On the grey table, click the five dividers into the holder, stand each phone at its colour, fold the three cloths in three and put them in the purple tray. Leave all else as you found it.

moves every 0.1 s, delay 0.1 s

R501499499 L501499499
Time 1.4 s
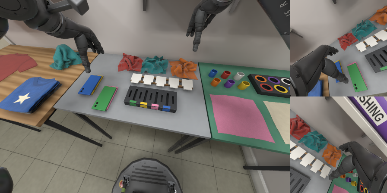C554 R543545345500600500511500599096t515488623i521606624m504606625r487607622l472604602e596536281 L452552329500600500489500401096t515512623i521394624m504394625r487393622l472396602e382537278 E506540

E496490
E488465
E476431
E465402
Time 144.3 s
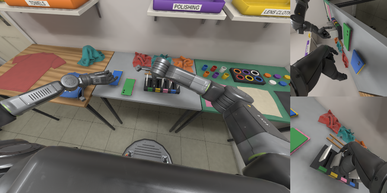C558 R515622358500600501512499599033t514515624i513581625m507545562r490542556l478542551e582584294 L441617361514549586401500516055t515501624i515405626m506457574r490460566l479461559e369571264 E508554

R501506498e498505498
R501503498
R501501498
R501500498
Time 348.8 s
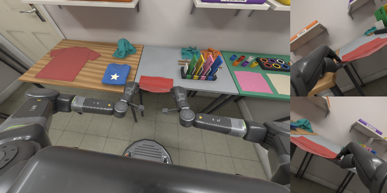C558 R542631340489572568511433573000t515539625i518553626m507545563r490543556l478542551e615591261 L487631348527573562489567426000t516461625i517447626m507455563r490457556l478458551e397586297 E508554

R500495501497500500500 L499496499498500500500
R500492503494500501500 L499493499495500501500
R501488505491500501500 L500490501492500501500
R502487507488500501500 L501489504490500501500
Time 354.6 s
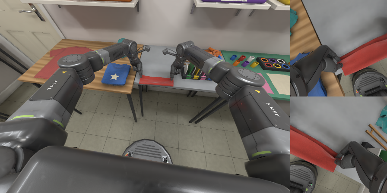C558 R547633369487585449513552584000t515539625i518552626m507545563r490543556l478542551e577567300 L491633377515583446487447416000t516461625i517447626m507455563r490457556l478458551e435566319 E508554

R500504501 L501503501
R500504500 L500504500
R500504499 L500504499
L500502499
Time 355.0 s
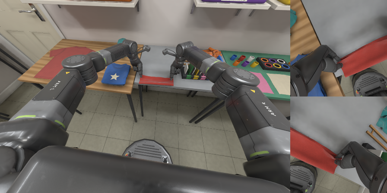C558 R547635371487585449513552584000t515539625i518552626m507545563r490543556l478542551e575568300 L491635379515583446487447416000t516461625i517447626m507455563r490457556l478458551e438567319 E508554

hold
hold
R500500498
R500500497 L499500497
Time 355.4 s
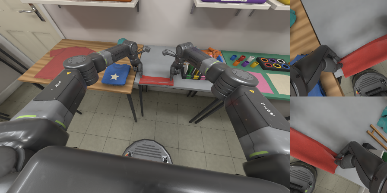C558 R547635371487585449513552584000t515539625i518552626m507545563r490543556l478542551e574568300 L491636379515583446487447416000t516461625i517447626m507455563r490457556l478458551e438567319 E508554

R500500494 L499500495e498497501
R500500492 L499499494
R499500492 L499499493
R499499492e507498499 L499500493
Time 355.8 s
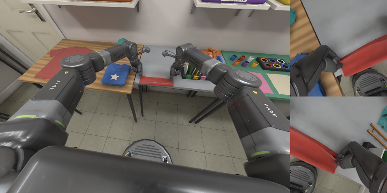C558 R546636369487585449513552584000t515539625i518552626m507545563r490543556l478542551e578569299 L491636377515583446487447416000t516462625i517447626m507455563r490457556l478458551e436566319 E508554

R499499492e506497499 L499499494
R499500493e504499499 L500499495
Re502501499
hold
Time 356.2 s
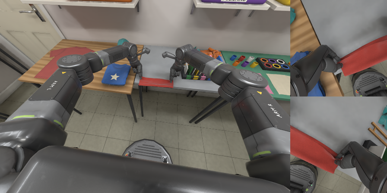C558 R546636367487585449513552584000t515539625i518552626m507545563r490543556l478542551e580568299 L491636376515583446487447416000t516462625i517447626m507455563r490457556l478458551e434566319 E508554

L499499498
hold
hold
hold
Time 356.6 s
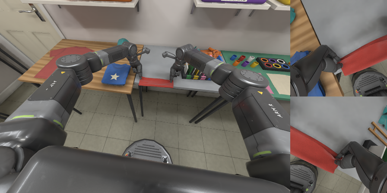C558 R546636366487585449513552584000t515539625i518552626m507545563r490543556l478542551e581568299 L491636375515583446487447416000t516462625i517447626m507455563r490457556l478458551e433566319 E508554

R500497498t501513496i500489496m500500501 L500497499t500487496i501513496r500500501l500500501
R500494499t501503498i499499499m500499504r500498504l500499501 L500495499t500497498i500502498m500501504r500501502
R501493500t501490499i498512500m500499506r500496505l501498505 L500494500t499509500i498489500m500501509r500502505l501502504
R500493500t501485499i498520500m500498508r500498509l501498508 L500493500t500514499i498483499m500499508r500502509l501502507
R500494501t500484500i498518499m500499508 L501494501t500515500i498483500m500500507
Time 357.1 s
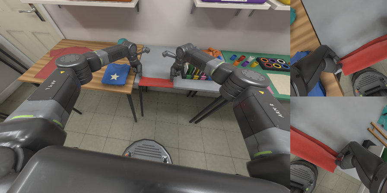C558 R546634366487585449513552584000t515535624i516557626m507544568r490540560l479540554e581567298 L491634375515583446487447416000t515465624i516443625m507457569r490459559l478460553e433565319 E508554

R500495502t500491500i499510499m500499504 L501496502t500509500i499491500l500501504
R501496505t500497500i500502499m500500502 L501496505501500500500t500503500r500500502l500500502
R501495507502500500500i500499500m500501501r500500501 L501495507502500500500
R501492508505500500500 L502492508505500499500
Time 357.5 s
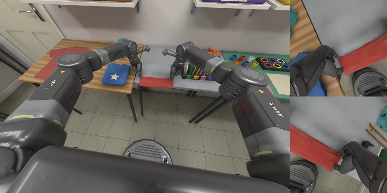C558 R546632368487585449513552584019t515523624i515571625m507543573r490541566l479539559e579566299 L491633377515583446487448416018t515476624i515430625m507456574r490460566l479461559e435564319 E508554

R501490508508500499500 L502490508508500499500
R502490504509501500500 L501489504509500499500
R501491499508501501500 L500490498508500500500
R501490496509501502500 L499490495509500500500
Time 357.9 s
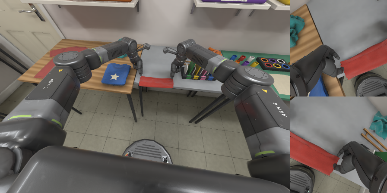C558 R547630372488590458513544589019t515523624i515570625m507543574r490540566l479539559e583565298 L492630381516588454487456411018t515476624i515430626m507456574r490460566l479461559e432563319 E508554

R500488495512501502500 L499488494512501500500
R500487494514502503500 L499486493514501500500
R500487493515502503500 L499486491515500499500e477488495
R500489490515501503500 L499490488515500499500
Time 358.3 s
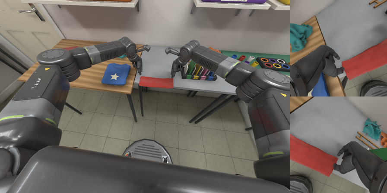C558 R547625371484595474514528595019t515523624i515570625m507544574r490540566l479539559e594564293 L491625379515594470486472405018t515476624i515430626m507456574r490460566l479461559e422559318 E508554

R499492487515500502500e526500482 L499492486515500499500
R498496485515500502500e523501483 L498495485515500499500
R498497484516500502500 L497496484515500499500
R498498483516499501500 L498497483515500499500
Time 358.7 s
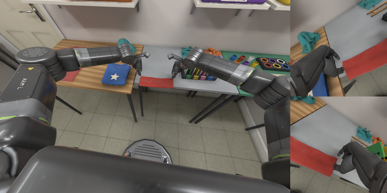C558 R546622366481598499515504599019t515523624i515570625m507544574r490540566l479539559e608565284 L491622374517598495486497401018t515476624i515430626m507456574r490460566l479461559e410557314 E508554

R498497483516499501500 L498498483516500500500
R498497483515500501500 L498498483516500500500
R499498483515500501500 L498498484516500499500
R498499484516500501500 L498499484515500499500e492513493
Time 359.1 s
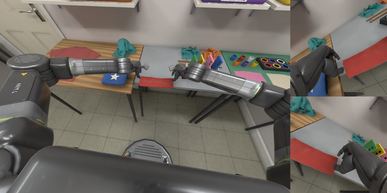C558 R545621361480596519514483598019t515523624i515570625m507544574r490540566l479539559e613569277 L490621369518597515486517403018t515476624i515430626m507456574r490460566l479461559e405560311 E508554

R498501484516499501500 L498501484515500499500e493514493
R498505484516499500500 L500505484516500499500e495519493
R498509485516500499500 L500509485516500498500
R497514485516500498500 L500513485516500498500
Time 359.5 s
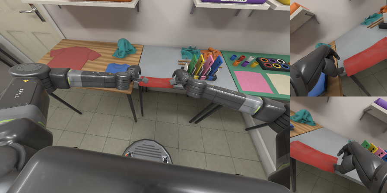C558 R545622355479589541513461591019t515523624i515570625m507544574r490540566l479539559e617577269 L489622363519591537486539409018t515476624i515430626m507456574r490460566l479460559e401567308 E508554

R498516485516500498500 L501516485515500498500
R498516486515500498500e497523484 L502516485514500498500
R498514488514500498500e496519487 L501514487513500498500
R498510490511500498500 L501510490511500499500
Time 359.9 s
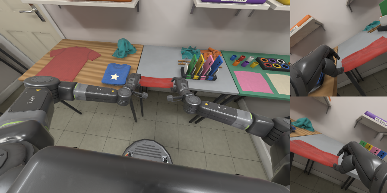C558 R544629350482576562512439578019t515523624i515570625m507544574r490540566l479539559e616590260 L490629357523579557488561421018t515476624i515430626m507456574r490460566l479460559e402580303 E508554

R498508492508500499500 L501508492508500499500
R499504496
R500501498502500500500 L499500499502500500500
R500499499
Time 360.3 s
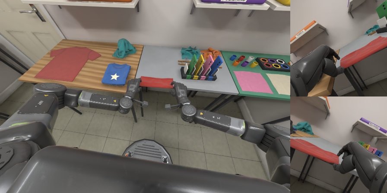C558 R543632347482570569511432572019t515523624i515570625m507544574r490540566l479539559e615594258 L490632355524573565489568427018t515476624i515430626m507456574r490460566l479460559e403584302 E508554

L500500499500500500500
R500499500t500496500i500504500 Lt500502500i500498500
R500501502t500494500i500506500 L501502501t500506500i500494500
R500504504501500500500 L501504503501500500500
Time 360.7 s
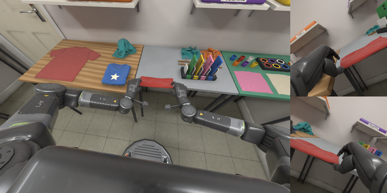C558 R543632347483570569511431572020t515523624i515571625m507544574r490540566l479539559e615594258 L490632355524572565489568428019t515477624i515430626m507456574r490460566l479460559e403584302 E508554

R501507506502500499500 L502507505502500500500
R501510507 L503510507502500500500e508504503
R502511508502500500500 L503511509502500499500e509504504
R502512509 L503511510
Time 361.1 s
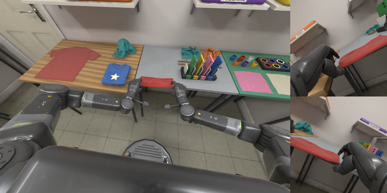C558 R544636351483569571511430570027t515518624i515576625m507544574r490540566l479539559e613596259 L491636358524571567489570429027t515482624i515424626m507456574r490460566l479460559e406586303 E508554

R502511511 L502511510
R501508512 L502508511
R502504512 L501505512
R502501511 L502501512
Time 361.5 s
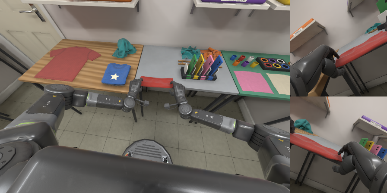C558 R545640356483568572511429570027t515518624i515576625m507544574r490540566l479539559e610598261 L492640363524570567490570430027t515482624i515424626m507456574r490460566l479460559e409588304 E508554

R502499510e497497507 L501499510
R501499508 L501499507
L500498504
hold
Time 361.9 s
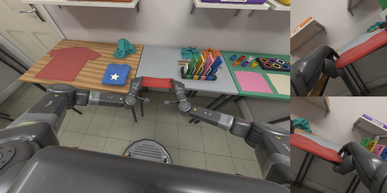C558 R545641360483568572511429570027t515518624i515576625m507544574r490540566l479539559e609597263 L493641367524570567490570430027t515482624i515424626m507456574r490460566l479460559e410588304 E508554

hold
hold
R500497498t500503500i500498500 L500497498t500496500i500503500
R500494498t500505500i500496500 L500495497t500494500i500506500
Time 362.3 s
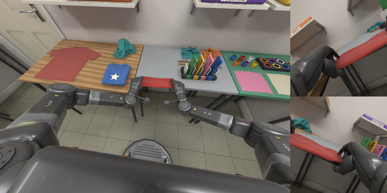C558 R545641360483568572511429570027t515518624i515576625m507544574r490540566l479539559e609597263 L493641367524570567490570430027t515482624i515424626m507456574r490460566l479460559e410588304 E508554

R500493497i500496500 L499493497
R499493497t500504500i500496500 L499493497t500496500i500506500
R499494497t500503500i500496500 L499494497t500496500i500506500
R500495497t500503500i500496500 L500495496i500506500
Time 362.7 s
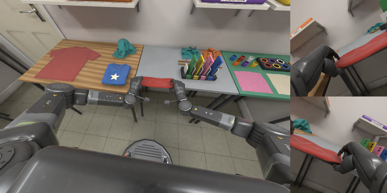C558 R545638359483568572511429570020t515523624i515571625m507544574r490540566l479539559e610597262 L493638366524570567490570430017t515476624i515431626m507456574r490460566l479460559e409587304 E508554

R500496496t500503500i500496500 L500496496t500496500i500506500
R499496496t500503500i500496500 L499497497t500496500i501506500
R499497496t500503500i500496500 L499498497t500496500i501506500e500497502
R500499497t500503500i500496500 L500499496t500496500i501506500
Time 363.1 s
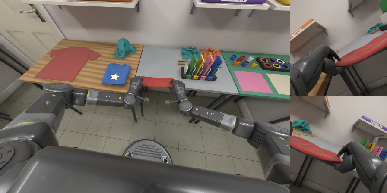C558 R545637358483568572511429570014t515526624i515567625m507544574r490540566l479539559e611596262 L493637365524570567490570430009t515471624i516438626m507456574r490460566l479460559e408587304 E508554

R500500497t500504500i500496500 L500499496t500496500i500506500
R499500497i500496500 L500500496t500496500i501506500
R499500496t500504500i500496500 L499500497t500495500i501506500
Rt499503500i500496500 L499500497t500495500i501506499
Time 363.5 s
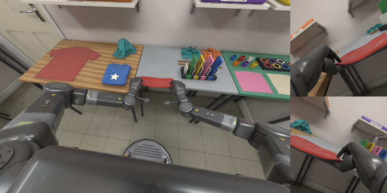C558 R545637357483568572511429570008t515530624i516562625m507544574r490540566l479539559e611596261 L493637364524570567490570430001t515467624i516445626m507456574r490460566l479460559e408586304 E508554

R499499498t499504500i500496500 L499500498t500495500i501507498
R499499499t500504500i501496500 Lt500494500
Rt500504500i500495500 L500500499t500493499i500502499
R500499499t500504500i500495500 Lt500495498i500504499
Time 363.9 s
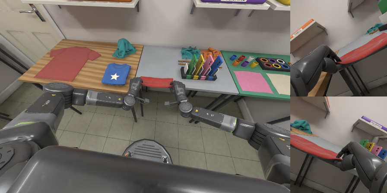C558 R545637356483568572511429570001t515535624i516557625m507544574r490540566l479539559e611597261 L492637364524570567490571430000t515465626i517447626m507456574r490460566l479461559e408586304 E508554

Rt500504500i501495500 Lt500490497i501510497m500500499r500500499l500500499
Rt500504500i501494499 Lt501486495i502516494m500500497r500500497l500500497
Rt500505500i501494499 Lt502484495i503517494l501500497
Rt500506499i501493498 Lm500500497r500500497
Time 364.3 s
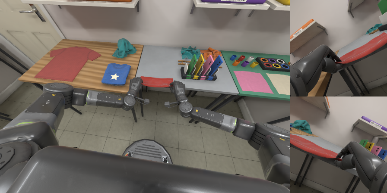C558 R545637356483568572511429570000t515537625i516554626m507544574r490540566l479539559e611597261 L493637364524570567490571430000t515463625i516447626m507456572r490460564l478460557e408587304 E508554

Rt500508499i500498499 Lm500500497r500500497l501499498
Rt500507499i500496499 Lm500500497l500500498
Rt500509497i501491497m500500499r500500499 Lm500500497r500500497l500500498
Rt501512495i503484495m500500497r500500497l500500497 Lm500500497r500500497l500500498
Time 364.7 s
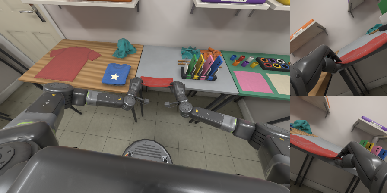C558 R545637356483568572511429570000t515540625i516556627m507544574r490540566l479539559e611597261 L493637364524570567490571430000t515463625i517447626m507456568r490460561l479460555e408587304 E508554

Rt501515494i503481493 L499500499m500500497l500499498
R500493501499500500500m500500497r500500497 L500494501499500500500m500500497r500499497l500499498
R500486503497500500500m500500497r500500497l501501498 L500487503497500501500m500500497l500499498
R501478506496500500500m500500497l501501498e506484509 L500478506496500501500m500499498
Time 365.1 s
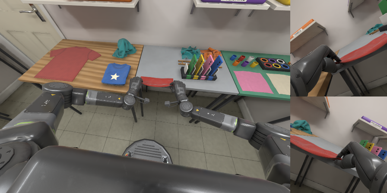C558 R545636356483568571511430570000t515539625i516553626m507544571r490540563l479540556e611596261 L493636364524571566490570429000t515463625i517448626m507456565r490459558l479459552e408586304 E508554

R501471508495501499500m500500497r500500497l501501498 L501471508495500501500r499499499l500499499
R502466510493502499500m500500497r500500497l500500498 L501466510493500501500m500499499e495473509
R501462511491502499500m500500497l500500498 L501462511491500501500r500498499e496468510
R501460510491502498500m500500497r500501497l500500498 L501461510491500501500e495469508
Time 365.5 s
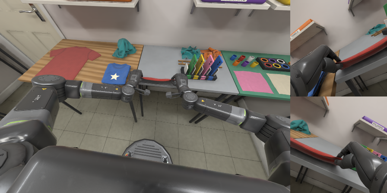C558 R546622361485576563512438577000t515539625i516553626m507544566r490540559l479540553e614585267 L493622368522578558489561422000t516463625i517448626m507455563r490458556l478458551e405574308 E508554

R500461507492502498500m500500497l500501498 L501462507493501501500e496472506
R500462503493502498500m500501498 L501461503494501501500e496473504
R500461500495501499500m500501498r500501499 L500460500495500501500e496474503
R499460497496501499500 L499460498496499500500e496475502
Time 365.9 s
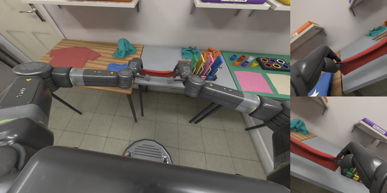C558 R546608362488582556512445583000t515539625i516553626m507544563r490541557l478541551e615577272 L493608370522583551487554417000t515463625i517448626m507455563r490457556l478458551e404566309 E508554

R499461496496501499500r499501499 L499461497497500500500e497476501
R499460497497501500500r499501499 L500461497497500501500e497476501
R500461497497500500500 L499461497497500501500e498477500
R500461497496500499500 L499460497497500501500e497476499
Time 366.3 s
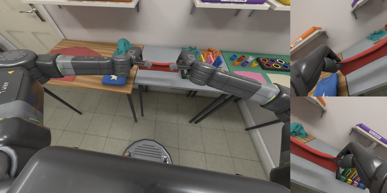C558 R545591361489585552513449585000t515539625i516553626m507545563r490542556l478541551e616566275 L493591369521586547487550414000t515463625i517448626m507455563r490457556l478458551e402555310 E508554

R499460497497501499500 L500459497497500500500e499476499
R498461496497501500500 L500461497497500500500e500477499
R499461497497500500500 L499461497497500500500e500478498
R500461497496500499500 L499461497497500501500e501478498
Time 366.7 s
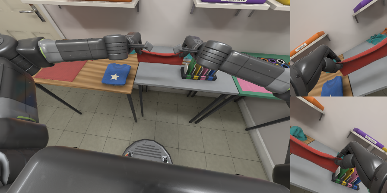C558 R545575360490587548513454588000t515539625i516553626m507545563r490542556l478541551e616557277 L493575368521588543487546412000t516463625i517448626m507455563r490457556l478458551e402545310 E508554

R500460497496501499500 L500460497497500501500e502477498
R499460497497501500500 L500461497497500501500
R499461497497501500500 L500461497497500500500
R499465497497500499500 L499464497497500500500
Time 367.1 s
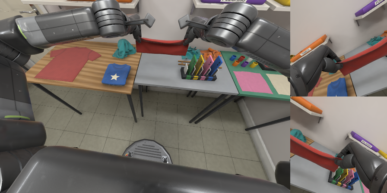C558 R545559359491590543514458590000t515539625i516553626m507545563r490542556l478541551e614547279 L493559367520590539486542410000t516463625i517448626m507455563r490457556l478458551e402536309 E508554

R499467497497500499500 L499467497497500500500
R500473497 L500473497498500500500
R500479497499501500500 L500479498498500500500
R500488498499500500500 L500488498
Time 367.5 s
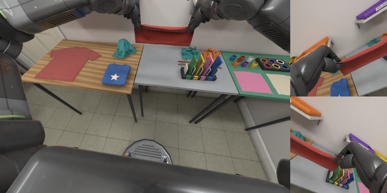C558 R545546358492591540514462591000t515539625i516553626m507545563r490542556l478541551e612540281 L493546366520592535486538409000t516463625i517448626m507455563r490457556l478458551e404529308 E508554

Le501496499
Re500496499
hold
hold
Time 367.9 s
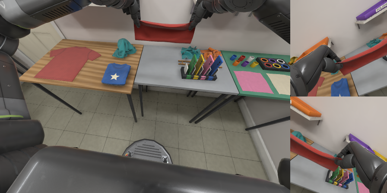C558 R545544358492592539513462592000t515539625i516553626m507545563r490542556l478541551e611537281 L493544366520592534486537408000t516463625i517448626m507455563r490457556l478458551e404527307 E508554

hold
R500499499
hold
R500498499 L500498499
R500493498e497505504 L500493499e502504503
R499485498e494506506 L500485498501500500500e505507506
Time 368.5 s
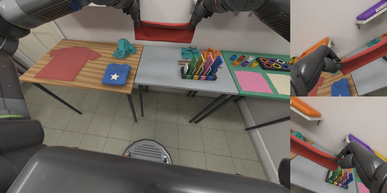C558 R545544358492592539514462592000t515539625i516553626m507545563r490542556l478541551e611537281 L493544366520592534486537408000t516463625i517448626m507455563r490457556l478458551e404527307 E508554

R500479498e492500505 L499479498e506504506
R500474498501500500500e492493503 L499474498e507497504
R500471498e491491504 L500471498e509495504
R500476499e491491504 L500476499e507493504
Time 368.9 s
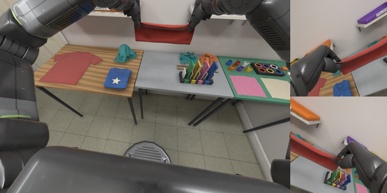C556 R545543361492591540514461591000t515539625i516553626m507545563r490542556l478541551e609546286 L493543369520592535486538409000t516463625i517448626m507455563r490457556l478458551e407537313 E508554

R500480500e493490502 L500480500e506492502
R500481500e494487501 L500481500e506491501
R499478499e493487501 L500479499e507490501
R500478499e493488502 L500478499e506490502
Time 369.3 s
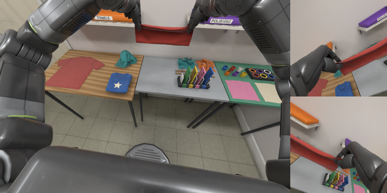C555 R546543364492591540514462591000t515539625i516553626m507545563r490542556l478541551e606550289 L494544372520592535486538408000t515463625i517448626m507455563r490457556l478458551e410543316 E508554

R500478499e493488502 L500477499e507489502
R500479499e492487502 L500478499e508491502
R500479499e492489503 L500480499e508492503
R500482499e492492503 L500482500e508494503
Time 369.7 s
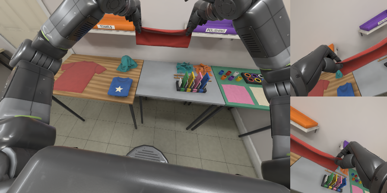C554 R546544365492591540514462591000t515539625i516553626m507545563r490542556l478541551e604556292 L494545373520592535486538408000t515463625i517448626m507455563r490457556l478458551e413549318 E508554

R500488499e492498504 L499488499e509501502
Re492504504 Le509507503
L500499498e507507502
Re496502502 Le505503502
